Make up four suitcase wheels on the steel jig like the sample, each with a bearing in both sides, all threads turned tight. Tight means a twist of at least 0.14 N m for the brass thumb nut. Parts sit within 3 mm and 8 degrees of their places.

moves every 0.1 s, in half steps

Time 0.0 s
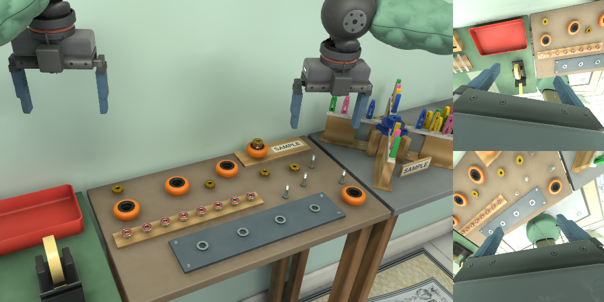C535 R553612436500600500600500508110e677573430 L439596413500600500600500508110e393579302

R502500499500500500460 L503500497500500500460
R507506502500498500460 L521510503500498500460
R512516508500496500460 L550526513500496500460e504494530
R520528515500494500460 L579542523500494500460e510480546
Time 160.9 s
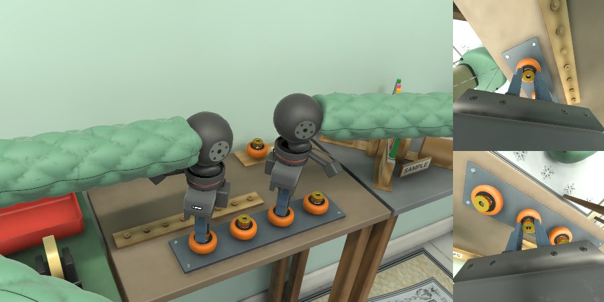C535 R537656425500600500461500408024e662605437 L496656405500600500522500598024e397585330

R502502499500592500500 L502500499500590500500
R502502499500610500500 L502500499500610500500
R502502499500614500500e498504501 L502502499500616500500e497502500
R502502499501616502500 L502502499500616500500
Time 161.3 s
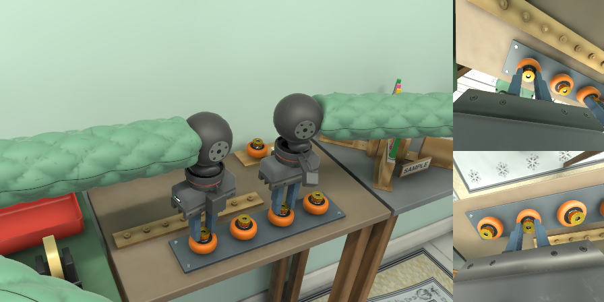C535 R537657425500600499408500461024e662605437 L496656405500600500584500555024e397585330

R502502499501616502500 L502500499500616500500
R502502499501616502500e497502497 L502500499501616502500e503498503
R503502500500616500500 L502502499501614502500
R503502500500616500500 L500500497501616502500
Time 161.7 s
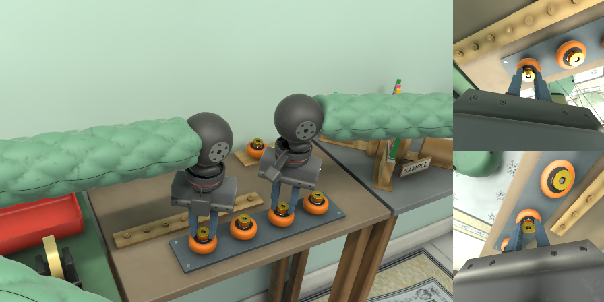C535 R537657425500600500409500541024e662605437 L496656405500600500597500477024e397585330

R503502500500616500500 L500500497500616500500e501502502
R503502500502616499500 L500502497500618500500
R503502500502614499500e493498501 L502502499500614503500
R502502499502618499500 L502502499500618503500e499500506
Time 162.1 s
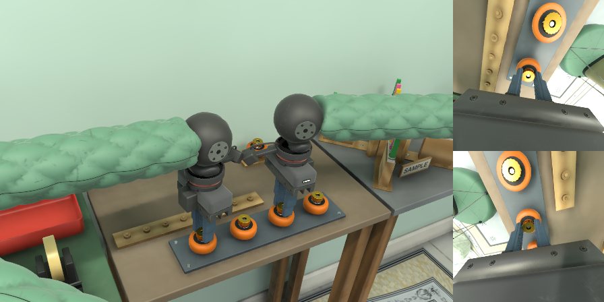C535 R537657425500600500468500595024e662606437 L496656405500600500548500413024e397586330

R503502500500618500500 L502502499501616502500
R503502500500616500500 L502502499500614500500e500496503
R503502500500616500500 L502502499500616500500
R503502500502614499500 L500502500500616500500e503498503
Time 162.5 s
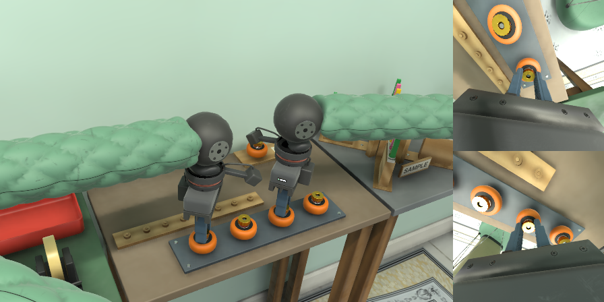C535 R537657425500600499547501588024e662606437 L496656405500600499470500405024e397586330

R503502500502616499500 L500502500500618500500
R503502500502616499500e497502500 L502502499501614502500
R503502500502610499500 L502502499503608500500
R503502500502596499500 L502502499502598499500
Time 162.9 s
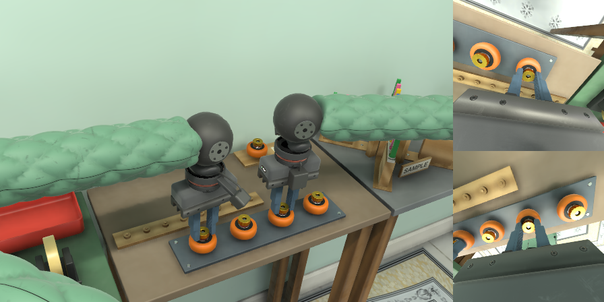C535 R537657425500600499596500528024e662607437 L496656405500600500411500454024e397584331

R503502500502582499500e498502501 L500502497500584500500
R503502500502564499500 L502502499500562500500e500510500
R504502499502536499500 L502502499500534500500
R504502499502514499500
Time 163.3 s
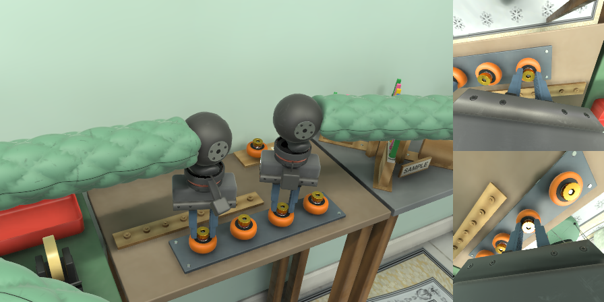C535 R537657425500600500600500493024e662607437 L496656405501600500401501489024e397586330

hold
L502502499501502502500
hold
hold
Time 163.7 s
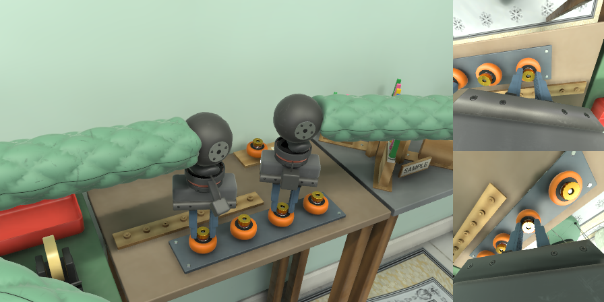C535 R537657425500600500600500492024e662607437 L496656405500600500400500490024e397586330

R503502497500518500500 L502502499500508500500
R503502497500536500500 L502502499500516500500
R503502497500546500500 L502502499500520500500
R503502497499546498500 L502502499501518502500
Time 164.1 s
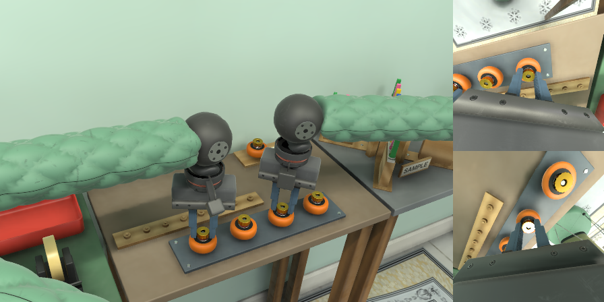C535 R537657425500600500595500469024e662608437 L496656405501600500400501500024e397587330

R502502499499530498500 L502502499501512502500
R502502499500514500500
hold
hold
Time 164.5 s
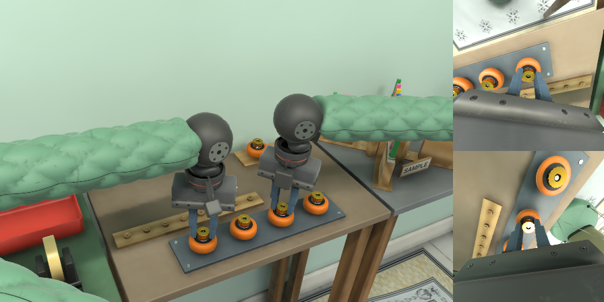C535 R537657425500600499592500460024e662608437 L496656405500600500400500504024e397587330

R503502497502500499514 L502502499498500501510
L502502499498500501509
hold
hold
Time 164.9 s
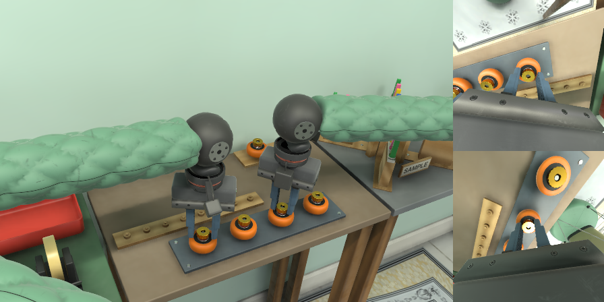C535 R537657425500600500592500460024e662608437 L496657405500600499400500504033e397587331

hold
hold
R502496499500498500500 L502496499
R503480500500486500500 L500484497
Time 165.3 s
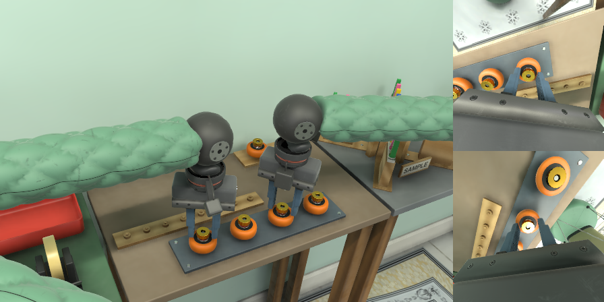C535 R537656425501600500592499461038e662608437 L496656405500600499400500504033e397586331

R506462501500472500500 L500470497
R519454508500462500500 L497456497e498488491
R537456516500458500500 L496444495e498484488
R554472525498460501500 L495440494e499482486
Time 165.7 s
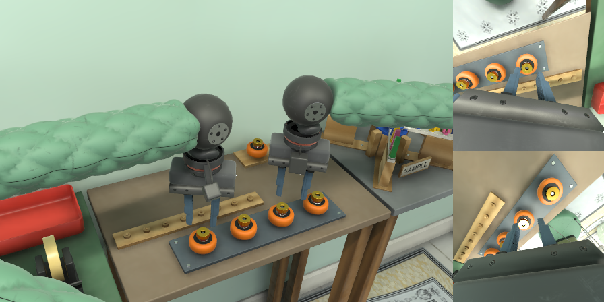C535 R542648427501600500599499487038e665603436 L495646404500600500400500504033e396584328

R563490529500460500500e562494490 L495440494
R567504531500460500500e565500488 L493440495500500500500
R565512529500460500500 L493440495
R548532520500460500500 L493448495
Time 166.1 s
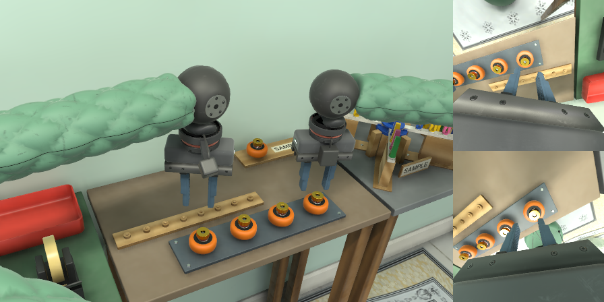C535 R554649434500600500599500515038e678603434 L494634403500600500400500504033e396582325

R531544513500460500500 L495454497
R514546504500462500500 L495466497
R506534501500466500500 L497476497
R502518499500478500500 L500488497
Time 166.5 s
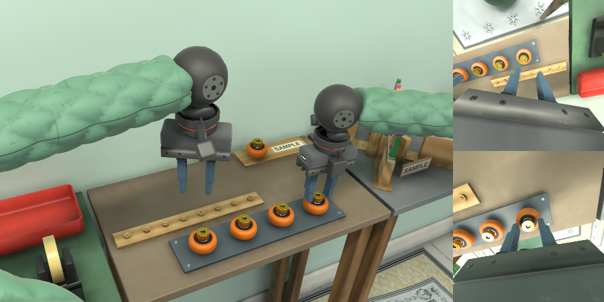C535 R557657435500600499592500540038e682608433 L493627403500600500400500504033e396581324

hold
hold
hold
R500502497501500502472
hold
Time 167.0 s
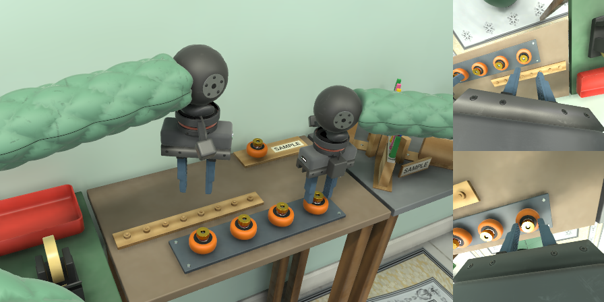C535 R557657435500600500591500541038e682609433 L493627403500600500400500504033e396580324

hold
hold
hold
R502500499
R502500499500504500500
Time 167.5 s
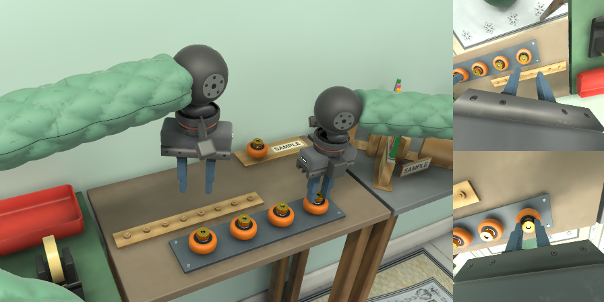C535 R557657435500600500591500541024e682609433 L493627403500600500400500504033e396580324

R502502499500508500500
R502504499500514500500
R502504499500520500500
R502504499500524500500
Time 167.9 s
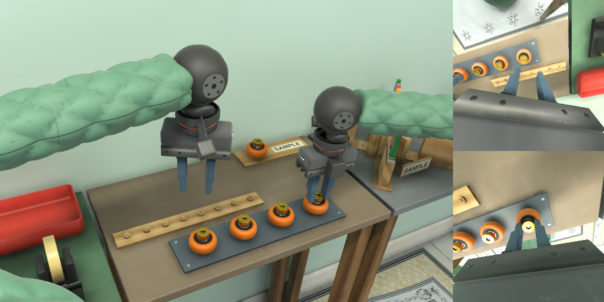C535 R557657435500600500594500535024e682609433 L493627403500600500400500504033e396580324

R502504499500526500500e496494501
R502504499500526500500
R502504499500526500500
R503504500500524500500
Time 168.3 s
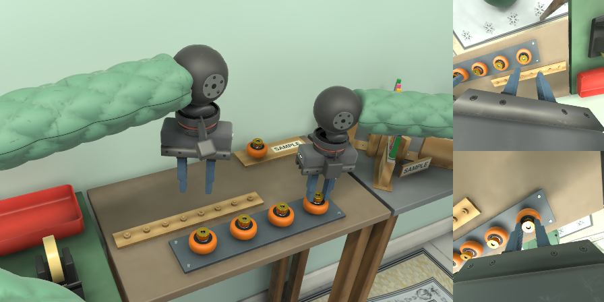C535 R557657435500600499599500516024e682608433 L493627403500600500400500504033e396580324

R502504499500526500500
R502504499502522499500
R502500499500492500500
hold
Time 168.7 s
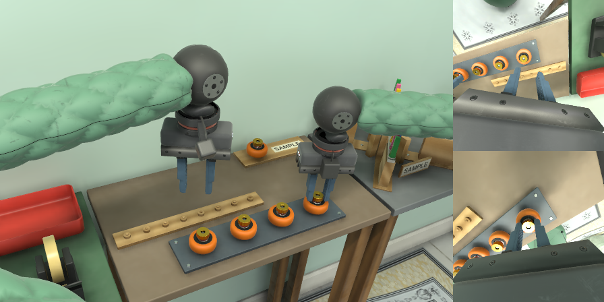C535 R557657435500600500600500507024e682608433 L493627403500600500400500504033e396580324

hold
hold
hold
R502500499500500500510
R502500499500500500509
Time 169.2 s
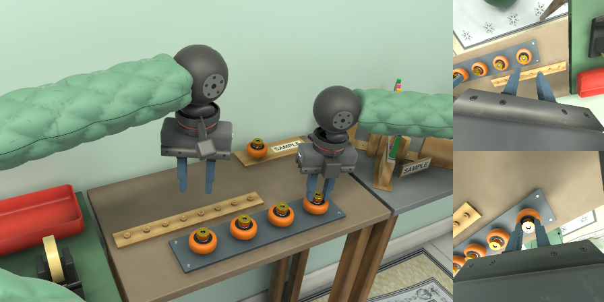C535 R557657435500600499599500512027e682609433 L493627403500600500400500504033e396580324

hold
hold
R503490497
R503464497
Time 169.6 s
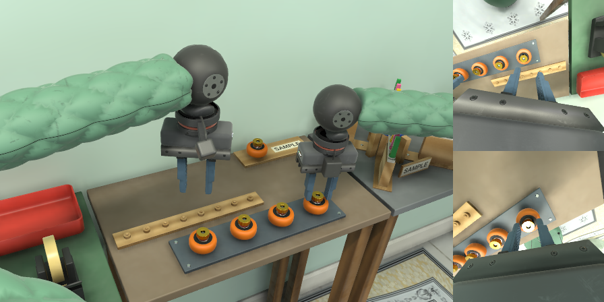C535 R557655435500600499599500511033e682608433 L493627403500600500400500504033e396580324

R502434499
R499416498
R502408499e491446502
R502408499e493446501
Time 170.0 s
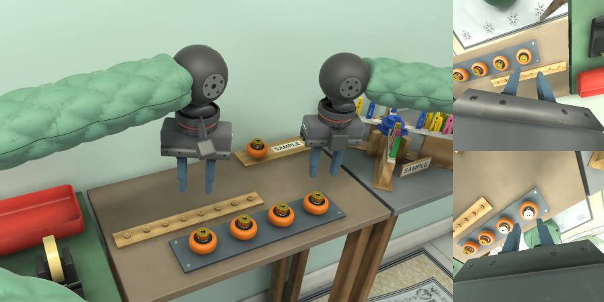C535 R557638435500600499599500511033e681600433 L493627403500600500400500504033e396580324

R503422497e497456500
R502440496
R502460499
R502482499
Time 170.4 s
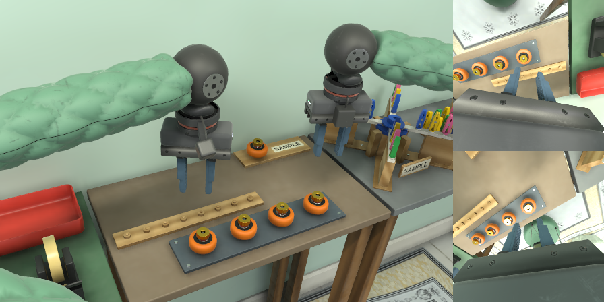C535 R557627435500600499599500511033e681592433 L493627403500600500400500504033e396580324

hold
hold
R502500499501500502500
hold
hold
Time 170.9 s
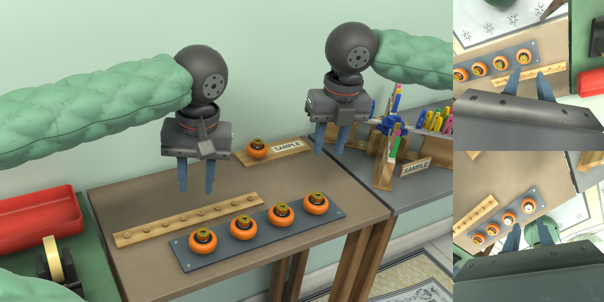C535 R557627435500600500599500511033e681592433 L493627403500600500400500504033e396580324

hold
hold
hold
hold
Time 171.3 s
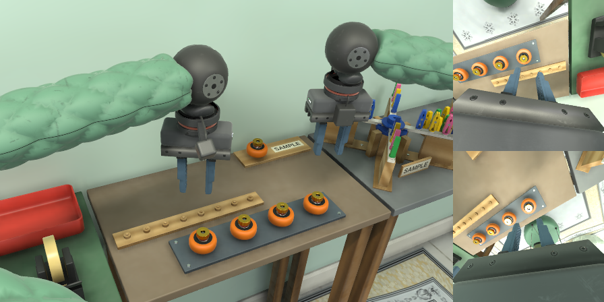C535 R557627435500600500599500511033e681592433 L493627403500600500400500504033e396580324

hold
hold
hold
hold
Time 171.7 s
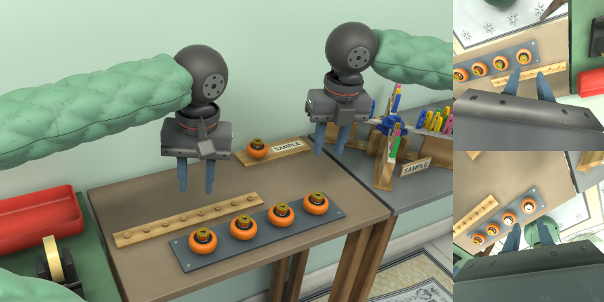C535 R557627435500600500599500511033e681592433 L493627403500600500400500504033e396580324

done
